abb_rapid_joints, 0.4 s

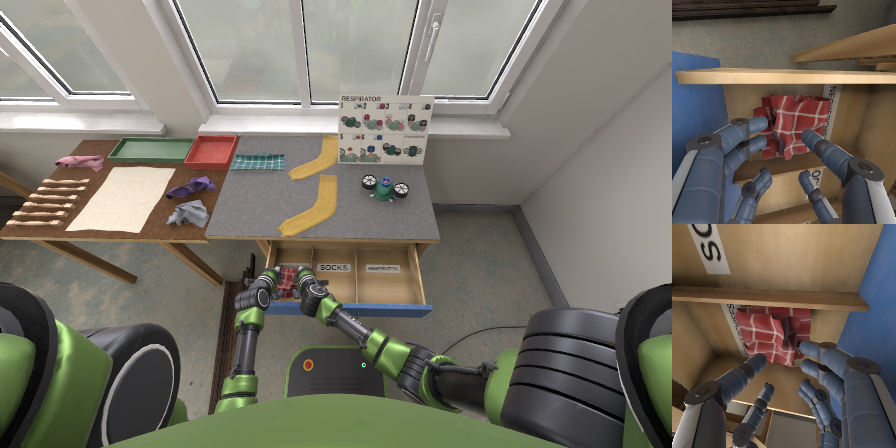R joints -53 -2 81 -46 -37 -97, 407 150 689, 19 36 -91, -97 -4 -22, 35, tips 0 -27 145, 12 25 146, -12 25 147. L joints 6 -24 104 23 -29 155, 405 223 690, 22 -7 -97, 97 -8 22, 36, tips 0 28 145, 12 -26 146, -12 -26 147. Torso joints 609. Base. Head 0 57. Camera 101 1 1601, 54 0 -84, 0 -100 0
T_ROB_R: MoveAbsJ [-53.1,-1.5,81.3,-46.0,-37.2,-96.9], vmax, fine, tool0;
T_ROB_R: g_MoveTo 35.4;
T_ROB_R: Set_thumb [0.0,-27.2,145.5];
T_ROB_R: Set_index [11.5,25.3,146.4];
T_ROB_R: Set_middle [-11.5,25.4,146.7];
T_ROB_L: MoveAbsJ [6.1,-24.5,103.6,22.9,-28.7,154.8], vmax, fine, tool0;
T_ROB_L: g_MoveTo 36.4;
T_ROB_L: Set_thumb [0.0,27.5,145.4];
T_ROB_L: Set_index [11.5,-25.9,146.5];
T_ROB_L: Set_middle [-11.5,-26.1,146.6];
Set_torso [608.6];
Set_base [0.0,0.0,0.0];
Set_head [0.1,57.2];

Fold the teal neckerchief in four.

T_ROB_R: MoveAbsJ [-51.8,-2.0,91.5,-38.2,-49.4,-107.8], vmax, fine, tool0;
T_ROB_R: g_MoveTo 35.6;
T_ROB_R: Set_thumb [0.0,-27.8,145.3];
T_ROB_R: Set_index [11.5,26.2,146.3];
T_ROB_R: Set_middle [-11.5,25.9,146.4];
T_ROB_L: MoveAbsJ [10.0,-23.0,111.7,25.2,-42.4,151.7], vmax, fine, tool0;
T_ROB_L: g_MoveTo 36.6;
T_ROB_L: Set_thumb [0.0,28.3,145.3];
T_ROB_L: Set_index [11.5,-25.6,146.4];
T_ROB_L: Set_middle [-11.5,-26.2,146.8];
